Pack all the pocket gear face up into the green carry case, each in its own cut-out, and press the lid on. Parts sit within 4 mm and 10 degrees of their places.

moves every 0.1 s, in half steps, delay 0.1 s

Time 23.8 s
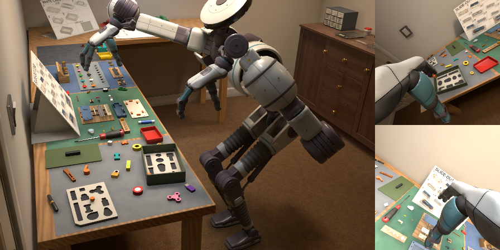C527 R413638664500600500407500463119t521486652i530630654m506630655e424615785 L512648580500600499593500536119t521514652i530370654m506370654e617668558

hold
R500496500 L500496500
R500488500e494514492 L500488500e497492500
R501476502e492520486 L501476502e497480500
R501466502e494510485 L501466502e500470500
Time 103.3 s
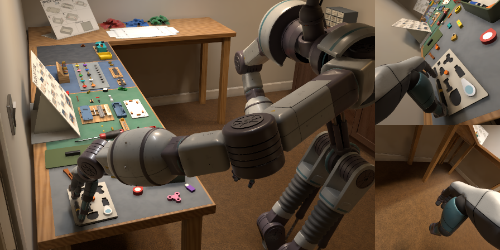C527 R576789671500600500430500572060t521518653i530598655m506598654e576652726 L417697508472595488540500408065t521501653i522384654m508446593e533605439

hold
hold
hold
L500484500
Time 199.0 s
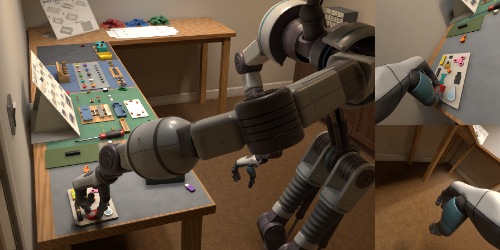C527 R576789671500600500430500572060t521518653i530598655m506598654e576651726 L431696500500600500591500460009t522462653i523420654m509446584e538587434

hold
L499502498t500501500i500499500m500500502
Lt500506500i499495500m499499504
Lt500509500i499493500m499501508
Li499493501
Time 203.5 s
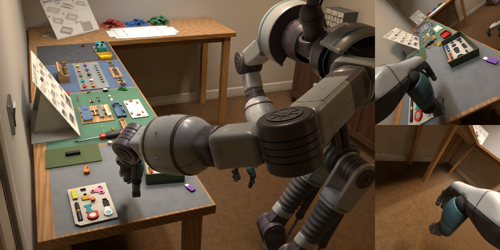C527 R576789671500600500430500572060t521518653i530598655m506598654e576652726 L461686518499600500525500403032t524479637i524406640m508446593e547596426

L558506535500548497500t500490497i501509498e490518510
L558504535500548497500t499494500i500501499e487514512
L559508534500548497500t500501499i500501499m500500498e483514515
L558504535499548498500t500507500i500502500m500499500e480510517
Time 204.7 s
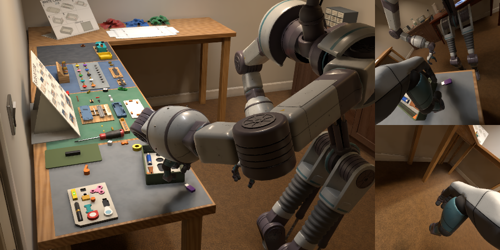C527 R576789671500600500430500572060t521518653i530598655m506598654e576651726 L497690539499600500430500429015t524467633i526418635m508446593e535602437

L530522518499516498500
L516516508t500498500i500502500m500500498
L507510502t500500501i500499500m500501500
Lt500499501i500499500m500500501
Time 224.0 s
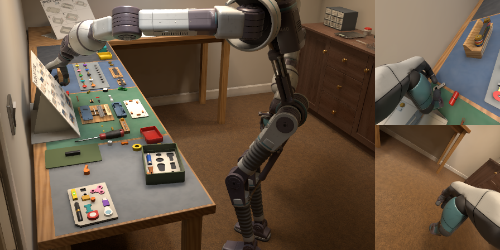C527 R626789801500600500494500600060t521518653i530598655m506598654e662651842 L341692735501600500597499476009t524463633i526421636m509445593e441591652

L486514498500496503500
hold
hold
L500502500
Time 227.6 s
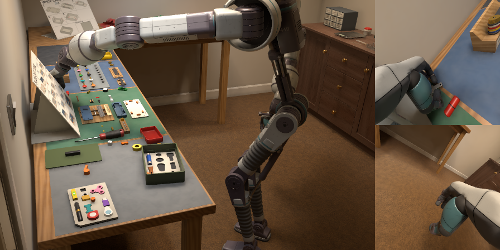C527 R626789801500600500494500600060t521518653i530598655m506598654e662651842 L335706736500600500598500482010t524463633i526420635m509445593e442604665

Li500501500
Lt500497500i500503500
L500502500t500495500i500505500
hold
Lt500497500i500505500
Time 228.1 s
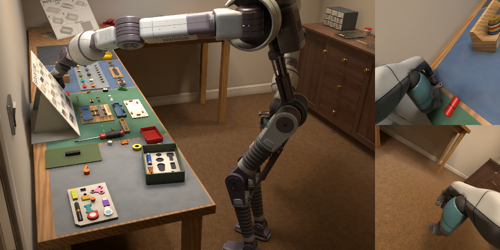C527 R626789801500600500494500600060t521518653i530598655m506598654e662651842 L335706736500600500598500482003t524459633i527424635m509445593e442604665

Lt500498500i500504500
Lt500498500i500505500
Lt500497500i500505500
Lt500500499i500501500
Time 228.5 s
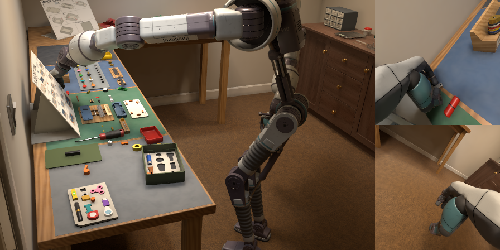C527 R626789801500600500494500600060t521518653i530598655m506598654e662651842 L335706736500600500598500482000t524457634i527429636m509445593e442604665

Lt501498498i501501498m500500498
Lt501495497i501503497m500501496
Li501504498
Lt501494498i501505498m500500496
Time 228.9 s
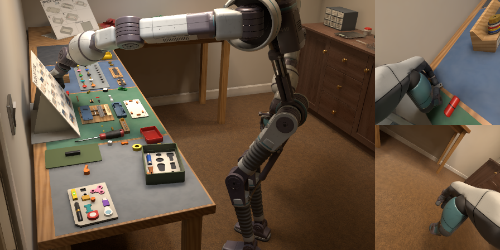C527 R626789801500600500494500600060t521518653i530598655m506598654e662651842 L335706736500600500598500482000t524457632i528429635m509446590e442604665

Lm500500496
Lm500500496
Li500506498m500500496
Lm500500496
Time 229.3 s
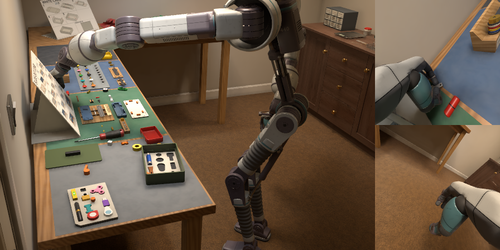C527 R626789801500600500494500600060t521518653i530598655m506598654e662651842 L335706736500600500598500482000t524456633i528429635m509446585e442604665

hold
L500488500m500500496
L499468498
L504440499500504500500
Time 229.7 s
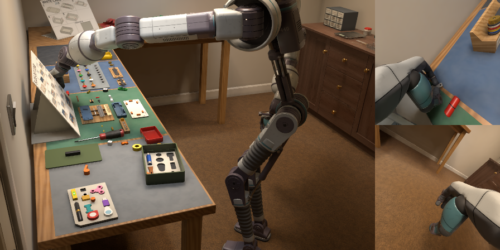C527 R625789801500600500494500600060t521518653i530598655m506598654e662651842 L335703736500600500598500482000t524456633i527429635m509446580e442602663

L514416499500512500500m500498499e495440456
L533412501500528500500e497436435
L554426500499548498500e502448414
L572446497498562497500e508470405
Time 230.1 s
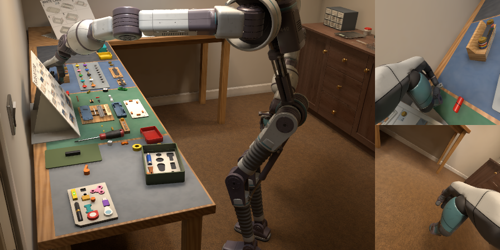C527 R626789801500600500494500600060t521518653i530598655m506598654e662651842 L341687736499600499593501463000t524456633i527429636m509444579e442590651

L575450497500568497500e512484407
L575448495502570496500e515496412
L581458488501570494500e515512419
L587462476500570497500e519520417
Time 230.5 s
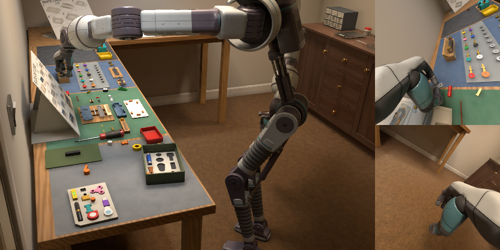C527 R626789801500600500494500600060t521518653i530598655m506598654e662652842 L357677735499600499565500424000t524456633i527429636m509444579e444588633

L590464464500570497500e523522416
L594474446501568494500e527522416
L595486430501564494500e530522416
L590492420501558494500e534518418
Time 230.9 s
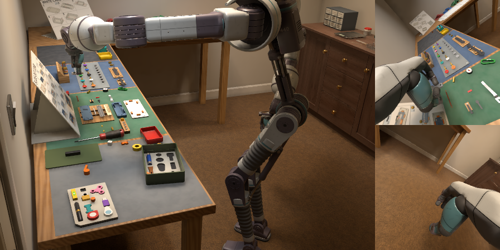C527 R626789801500600500494500600060t521518653i530598655m506598654e662652842 L373671726499600500528500404000t524456633i527429636m509444579e448591619

L586502410499550496500e540518416
L582510405499542496500e543514419
L577516402499536496500e547512419
L573518400499534496500e546508427
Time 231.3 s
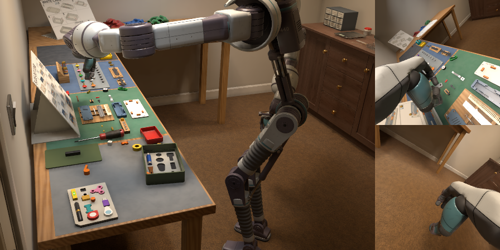C527 R625789801500600500494500600060t521518653i530598655m506598654e662651842 L392671705498600500492500400000t524456633i527429636m509444579e459594597

L573522397499532496500e549508427
L573518400499532496500e551504431
L574522399499532496500e552504435
L573518400500532497500e552500439
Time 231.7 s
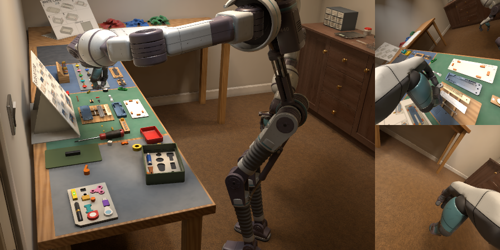C527 R626789801500600500494500600060t521518653i530598655m506598654e662652842 L408675685499600500469500405000t524456633i527429636m509444579e470595582

L572520398499532496500
L572520398498532497500
L572520398498532497500
L573520397499534498500
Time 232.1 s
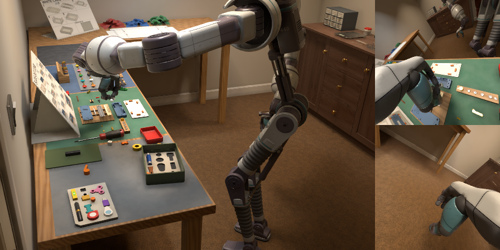C527 R625789801500600500494500600060t521518653i530598655m506598654e662651842 L422678664499600500449500414000t524456633i527429636m509444579e482595570

L573520397499534498500
L572518398498532497500
L573518400498532497500t500495498i501506496
L573520400498532497500
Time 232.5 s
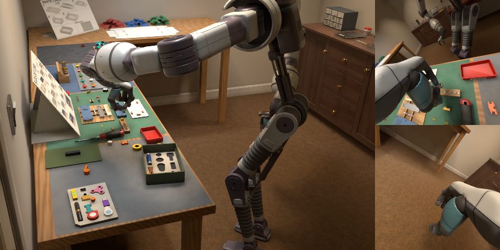C527 R626789801500600500494500600060t521518653i530598655m506598654e662651842 L435681646499600500432499426000t524456633i527429636m509444579e492594562

L573518400500532497500
L573518397500532497500
L573518397499532498500e566490464
L573520397498532497500e567494466
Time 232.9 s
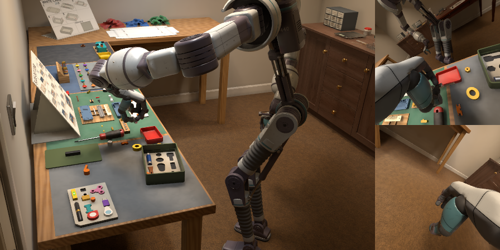C527 R626789801500600500494500600060t521518653i530598655m506598654e662651842 L450685625499600501418500443000t524457633i527429635m509444579e506591553

L572518398498532497500
L570516399499532498500
L574522399499532498500
L571518404499530498500
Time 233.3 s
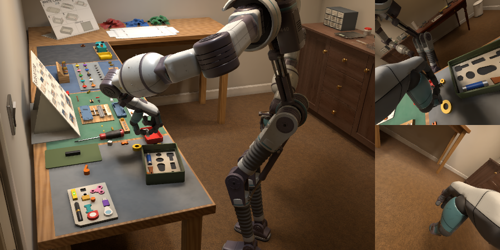C527 R626789801500600500494500600060t521518653i530598655m506598654e662651842 L467689602499600501406500466000t524457633i527429635m509444579e524588546

L565514413497528500500e560484484
L552512429496522498500e552492487
L535508450499516498500e534494492
L522506469499510498500
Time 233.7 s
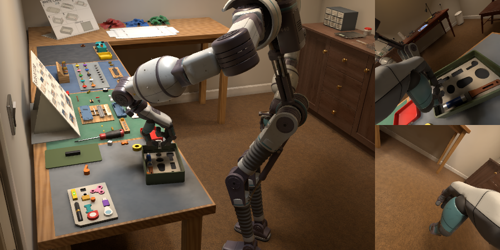C527 R626789801500600500494500600060t521518653i530598655m506598654e662652842 L478691587500600501402500482000t524457633i527429635m509444579e535585543

L509502486
L505504494
hold
hold
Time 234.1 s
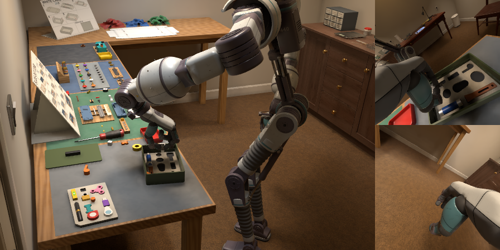C527 R626789801500600500494500600060t521518653i530598655m506598654e662651842 L479692585500600500401500484000t524457633i527429635m509444579e537584542

hold
L496516498500498500500
L492532496500494500500
L495540496
L497536500
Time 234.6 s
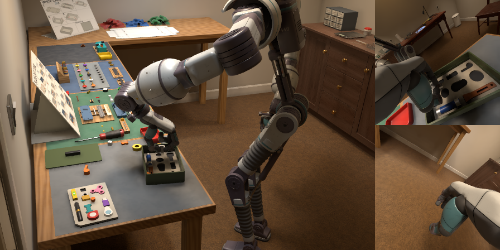C527 R626789801500600500494500600060t521518653i530598655m506598654e662651842 L478695585500600500402500482000t524457633i527429635m509444579e535585543

L500526500
L500516500
L500508500
L503506500
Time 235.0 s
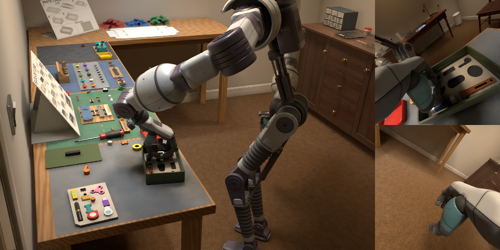C527 R625789801500600500494500600060t521518653i530598655m506598654e662651842 L478701585500600500402500481000t524457633i527429635m509444579e531585544

hold
hold
hold
L500502500
L500498500t501496499i501505497
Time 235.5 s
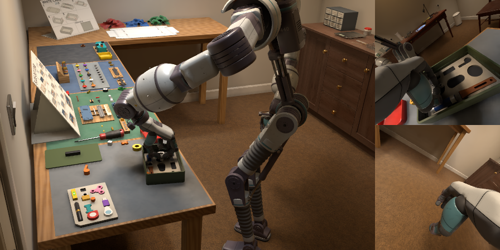C527 R626789801500600500494500600060t521518653i530598655m506598654e662652842 L478701585500600500402500481000t524457633i527429635m509444579e531585544

Lt500499500i500502499
Lt500501500i500499500
hold
Lt500501500i500498500
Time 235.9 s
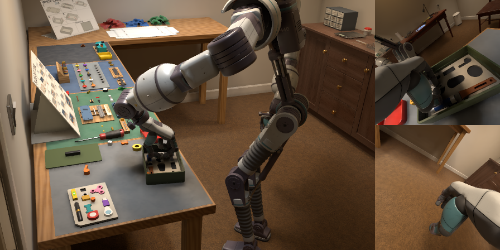C527 R626789801500600500494500600060t521518653i530598655m506598654e662651842 L478701585500600500402500481000t524457633i527429635m509444579e532585544

Lt500502500
Lt500504500i499496500
Lt500503500i499496500
Lt500501500i499496500
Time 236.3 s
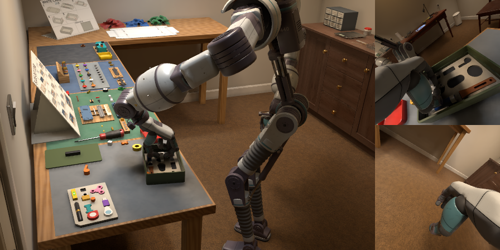C527 R626789801500600500494500600060t521518653i530598655m506598654e662651842 L478701585500600500402500481005t524460633i527426635m509444579e532585544

hold
Li500498500
hold
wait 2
L500478500i500501500
